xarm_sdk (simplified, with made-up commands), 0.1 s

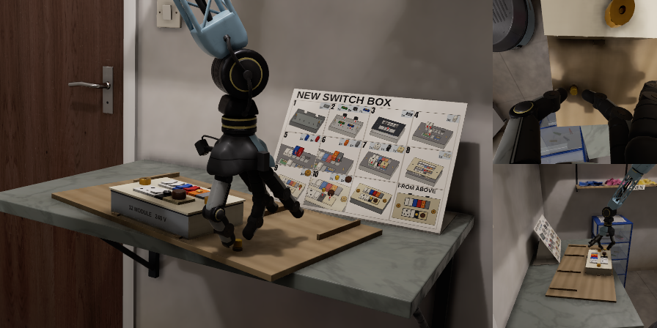R 521 -492 49, 6 -1 -100, 96 -27 6, 25, tips 0 -26 176, 30 121 160, 0 23 178, -30 125 157. Camera -355 -970 374, 86 46 -20, 48 -88 4
arm.set_servo_cartesian([520.9, -491.5, 48.7, 176.7, -0.2, 74.2])
arm.set_gripper_position(142)
arm.move_thumb(0.0, -25.8, 175.7)
arm.move_index(30.3, 121.3, 160.0)
arm.move_middle(0.0, 22.9, 178.0)
arm.move_ring(-30.3, 125.0, 156.8)

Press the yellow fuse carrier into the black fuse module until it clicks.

arm.set_servo_cartesian([520.3, -492.4, 38.5, 176.6, -0.1, 74.2])
arm.set_gripper_position(93)
arm.move_thumb(0.0, -20.8, 175.7)
arm.move_index(30.3, 125.1, 156.5)
arm.move_middle(0.0, 17.9, 178.0)
arm.move_ring(-30.3, 124.6, 156.4)
